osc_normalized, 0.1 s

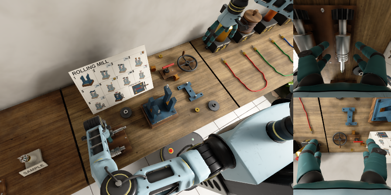R 491 -128 395, 0 0 -100, 0 100 0, 112, tips 19 -66 131, 19 66 131, -19 66 131, -19 -66 131. L 367 534 64, 0 0 -100, 100 0 0, 61, tips 19 39 131, 19 -39 131, -19 -39 131, -19 39 131. Base. Camera 150 423 915, 35 -20 -91, -43 -90 4

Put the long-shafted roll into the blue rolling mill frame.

[0.000, 0.000, 0.000, 0.000, 0.000, 0.000, -1.00, 0.000, 0.000, 0.000, 0.000, 0.000, 0.000, 0.000, 0.000, 0.000, 0.000, 0.000, 0.000, 0.005, -0.002, -0.020, -0.001, 0.004, -0.001, -0.10, 0.000, 0.000, 0.000, 0.000, 0.000, 0.000, 0.000, 0.000, 0.000, 0.000, 0.000, 0.000, 0.000, 0.000, 0.000]
